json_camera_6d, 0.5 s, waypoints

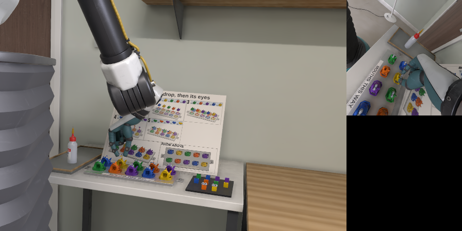R -176 125 1067, 3 100 5, -97 2 23, 5, tips 15 32 125, 15 60 125, 6 44 71, -9 40 63, -21 39 57. Base. Camera 336, 6 -99 -13
{"arm": {"position": [-0.176, 0.125, 1.067], "rotation": [-0.232, 0.058, -0.971, -0.972, 0.015, 0.233], "gripper": 0.005, "thumb": [0.015, 0.032, 0.125], "index": [0.015, 0.060, 0.125], "middle": [0.006, 0.044, 0.071], "ring": [-0.009, 0.040, 0.063], "little": [-0.021, 0.039, 0.057]}, "base": [0.000, 0.000, 0.000]}

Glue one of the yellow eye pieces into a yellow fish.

{"arm": {"position": [-0.176, 0.128, 1.068], "rotation": [-0.185, 0.004, -0.983, -0.982, 0.024, 0.185], "gripper": 0.000, "thumb": [0.015, 0.036, 0.124], "index": [0.016, 0.057, 0.125], "middle": [0.006, 0.044, 0.071], "ring": [-0.010, 0.040, 0.063], "little": [-0.022, 0.039, 0.058]}, "base": [0.000, 0.000, 0.000]}
